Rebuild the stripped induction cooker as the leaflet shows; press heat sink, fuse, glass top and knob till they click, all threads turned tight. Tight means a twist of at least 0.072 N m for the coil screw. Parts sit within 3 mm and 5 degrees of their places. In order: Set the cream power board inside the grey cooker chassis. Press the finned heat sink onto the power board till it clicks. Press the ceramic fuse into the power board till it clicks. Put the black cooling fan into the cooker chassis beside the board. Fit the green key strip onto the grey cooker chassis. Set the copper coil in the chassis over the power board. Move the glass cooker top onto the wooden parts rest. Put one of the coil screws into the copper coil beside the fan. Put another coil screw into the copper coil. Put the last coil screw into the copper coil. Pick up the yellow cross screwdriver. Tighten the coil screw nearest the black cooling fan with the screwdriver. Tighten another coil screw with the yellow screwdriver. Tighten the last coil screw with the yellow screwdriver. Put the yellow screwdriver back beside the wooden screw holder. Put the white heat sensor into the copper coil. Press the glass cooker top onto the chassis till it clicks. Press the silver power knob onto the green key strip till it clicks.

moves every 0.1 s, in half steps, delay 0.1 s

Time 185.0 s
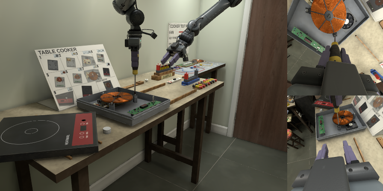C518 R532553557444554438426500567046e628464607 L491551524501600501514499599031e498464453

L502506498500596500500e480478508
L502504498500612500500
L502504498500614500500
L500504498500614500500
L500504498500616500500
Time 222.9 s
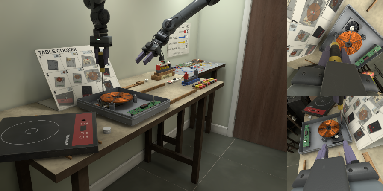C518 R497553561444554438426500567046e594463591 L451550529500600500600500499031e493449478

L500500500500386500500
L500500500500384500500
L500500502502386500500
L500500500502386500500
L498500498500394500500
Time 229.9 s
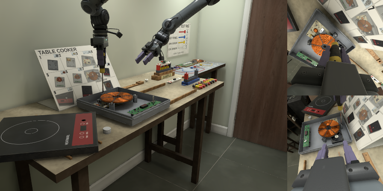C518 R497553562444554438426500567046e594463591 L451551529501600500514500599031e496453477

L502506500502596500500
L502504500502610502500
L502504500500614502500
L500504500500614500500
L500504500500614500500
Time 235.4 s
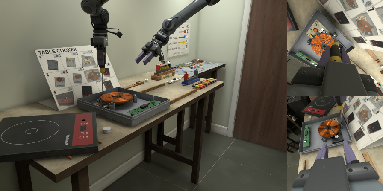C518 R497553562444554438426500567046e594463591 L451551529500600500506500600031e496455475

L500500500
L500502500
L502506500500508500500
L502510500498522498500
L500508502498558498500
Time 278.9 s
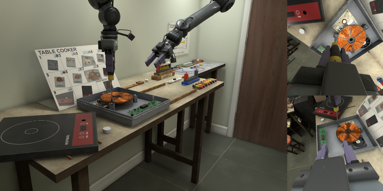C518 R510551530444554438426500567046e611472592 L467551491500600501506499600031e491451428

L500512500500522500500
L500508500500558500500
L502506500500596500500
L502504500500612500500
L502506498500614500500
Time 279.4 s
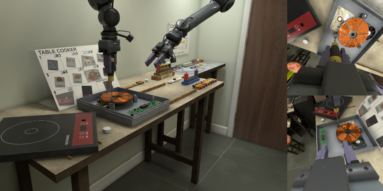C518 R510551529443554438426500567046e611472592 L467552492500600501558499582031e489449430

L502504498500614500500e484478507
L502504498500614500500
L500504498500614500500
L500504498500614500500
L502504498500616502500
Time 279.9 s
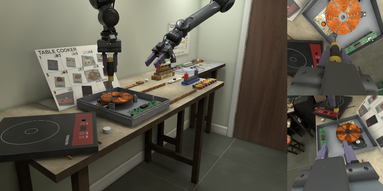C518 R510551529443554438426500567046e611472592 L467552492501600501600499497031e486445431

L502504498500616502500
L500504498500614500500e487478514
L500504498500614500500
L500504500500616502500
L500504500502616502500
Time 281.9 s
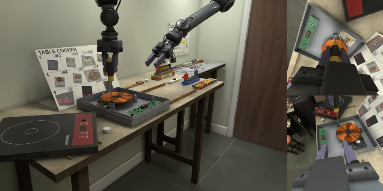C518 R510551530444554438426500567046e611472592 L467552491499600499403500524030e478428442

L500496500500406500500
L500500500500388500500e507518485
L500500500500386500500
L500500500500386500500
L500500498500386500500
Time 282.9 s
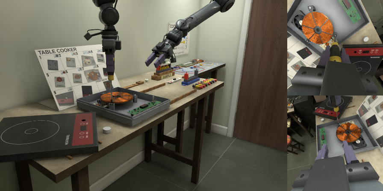C518 R510551530444554438426500567046e611472592 L467551492501600500522500403031e483439434

L500500500498384500500
L500500500500386500500
L500500500500386500500
L500500500500384500500
L500500502500384500500e510514492
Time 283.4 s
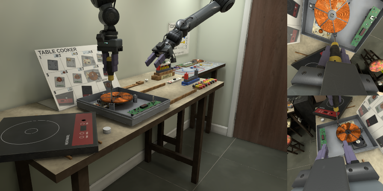C518 R510551529444554438426500567046e611472592 L467551492501600500597499477031e486444431

L500500500500386500500
L498498500500386500500
L500500500500384500500
L500500500500386500500
L500500500500386500500e509514496
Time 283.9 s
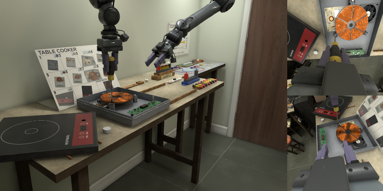C518 R510551529444554438426500567046e611472592 L467551492500600501572500570031e489448429

L500500500500394500500
L500500502500434500500
hold
hold
L500498500500500500500
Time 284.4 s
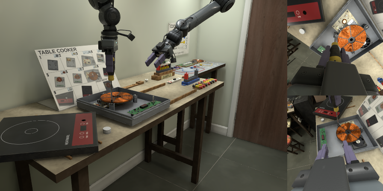C518 R510551530444554438426500567046e611472592 L467551492499600500507500600031e491451429

hold
hold
L500506500500508500500
L500512500500522498500
L500508500500558498500
L502506500502596500500
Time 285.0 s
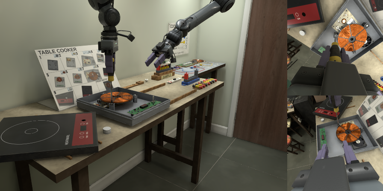C518 R510551529443554438426500567046e611472592 L466552492500600500520500598031e490450430

L502504498502612500500
L502506500500614500500e486478508
L502504500500614500500
L502504500500614500500
L502504498502616502500
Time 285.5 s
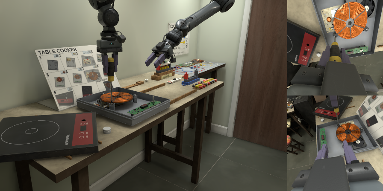C518 R510551530443554438426500567046e611472592 L467552492501600501592499540030e487446431

L502506498502616502500
L500504498500614500500e488480512
L500504500500614502500
L502504500500616502500
L500504500500616502500
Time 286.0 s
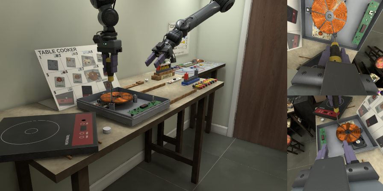C518 R510551530443554438426500567046e611472592 L467552492502600500577499436030e484441433

L500504498502614500500
L500504498502614500500e490480510
L500504500502616502500
L500504500500616502500
L500504500500614502500e491480517
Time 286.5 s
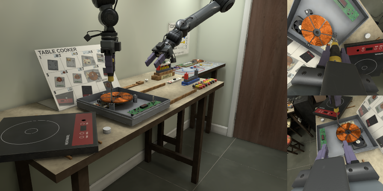C518 R510551529443554438426500567046e611472592 L467552491501600500467500406030e481435437

L500504500502614502500
L500504500502614502500
L500504500502616502500e490478521
L500504500500616502500
L500504500500606502500
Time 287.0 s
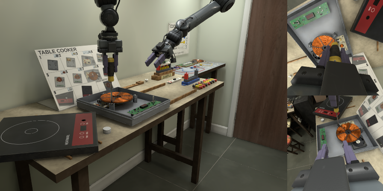C518 R510551529443554438426500567046e611472592 L467552491500600500403500476030e479430441

L500504500500566500500
hold
hold
L500504500502500502500
hold
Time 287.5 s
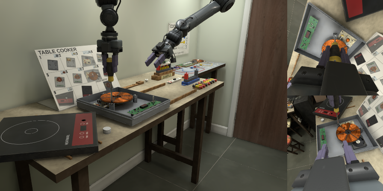C518 R510551529444554438426500567046e611472592 L467552491500600499404500527030e478427444

L500504500
hold
L500498500500496500500
L500492500500484500500
L500492500500444500500
L500498500500404500500
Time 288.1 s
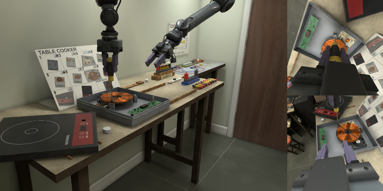C518 R510551530444554438426500567046e611472592 L467551491500600500401500516030e478427442

L500500500500388500500
L500500500500386500500e507518487
L500500500498386500500
L500500502498386500500
L500500500500386500500
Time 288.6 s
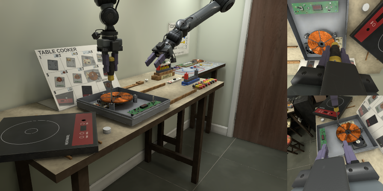C518 R510551530444554438426500567046e611472592 L467551492501600500430500428030e480432438

L500500498500386502500
L500500500500386500500
L500500502500386500500e508516491
L500500500498384500500
L500498500500384500500
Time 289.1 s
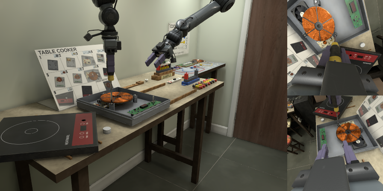C518 R510551530444554438426500567046e611472592 L467551492501600500533500406030e483437434

L500500500500386500500
L500500500500386500500
L500500502500384500500e508514491
L500500500500384498500
L500498500500386500500
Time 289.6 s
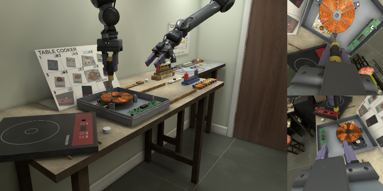C518 R510551530444554438426500567046e611472592 L467551492501600501599500488030e485443431

L500500500500386500500
L500500500500386500500
L500500500500386500500e511514496
L500500500500384500500
L498500500500392500500
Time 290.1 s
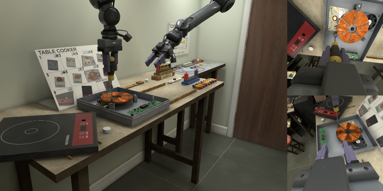C518 R510551530444554438426500567046e611471592 L467551492500600501546499589030e489448429

L500500500500434500500
L502500502500478500500
L500498502
hold
hold
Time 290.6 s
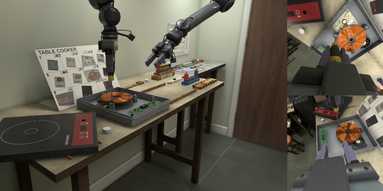C518 R510551529444554438426500567046e611471592 L467551492499600501506500600030e490450429

L500500500
L500504500500504500500
L500510500500512498500
L500510500500540498500
L502506500500580500500
L502506500502604500500e485480505
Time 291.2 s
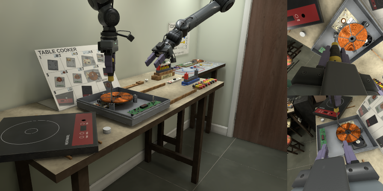C518 R510551530443554438426500567046e611471592 L466552492500600500529499596030e490449430

L502506498500614500500
L502506498500616500500
L502504498500616502500
L502504498500614500500
L500506498500614500500
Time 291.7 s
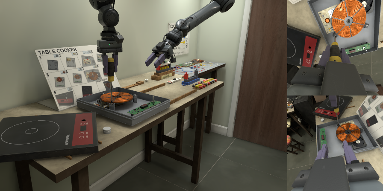C518 R510551530443554438426500567046e611472592 L467552492501600501596499529030e487445431

L502506498500614502500e488478512
L502504498502616502500
L500504498500616502500
L500504500500614502500
L500504498500614502500
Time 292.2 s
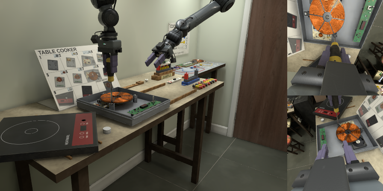C518 R510551529443554438426500567046e611471592 L467552492501600500569499428030e483440434

L500504498502616502500
L500504500502616502500e490480512
L500504500500614500500
L500504500500616502500
L500504500502616502500e491480515
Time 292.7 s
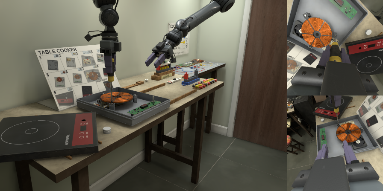C518 R510551529443554438426500567046e611472592 L467552492501600499457500410030e480433439

L500504500502614500500
L500504500502614500500
L500504500502616502500e490476521
L500504500502616502500e493484515
L500504500500588502500
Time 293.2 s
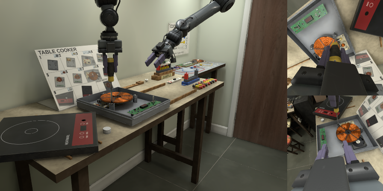C518 R510551529444554438426500567046e611472592 L467552491500600499400500498030e478427443

L500504500500542502500
hold
hold
L500498500502496500500
L500492500502484500500
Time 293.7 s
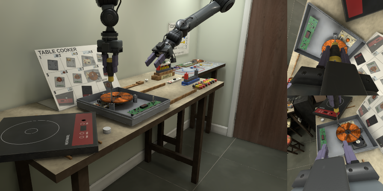C518 R510551530444554438426500567046e611472592 L467552491500600499404500527030e478427443

L500492500500444500500
L500498500500406500500
L500500500500390500500
L500500500498386500500
L500500500498384500500
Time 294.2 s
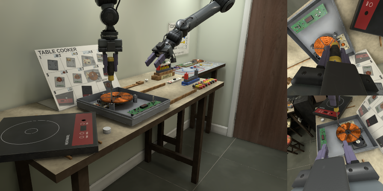C518 R510551529444554438426500567046e611472593 L467551492500600500411500455030e480431439

L500500500500386500500
L500500498500386500500
L500500500500386500500
L500500502500386500500
L500500500500386500500e508514491
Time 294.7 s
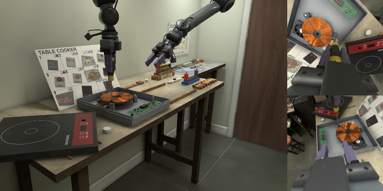C518 R510551530444554438426500567046e611472592 L467551491501600500490500401030e482436435

L500498500498384500500
L500498502500384500500
L500500500500386500500
L500500498500386500500
L500500500500384500500
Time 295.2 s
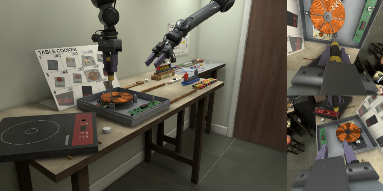C518 R510551529444554438426500567046e611472592 L467551492501600501590500456030e485442431

L500500500500386498500e509516496
L500500502500386498500
L500500502500386500500
L500502500498386500500
L500500500500384500500e509516496
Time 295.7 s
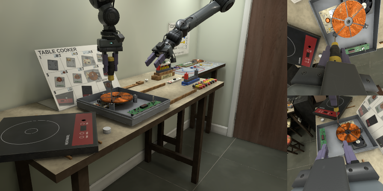C518 R510551530444554438426500567046e611471592 L467551492500600501579499561030e489448430

L500498500500384500500
L500498498500394500500
L500500500500436500500
L500500502500478500500
hold
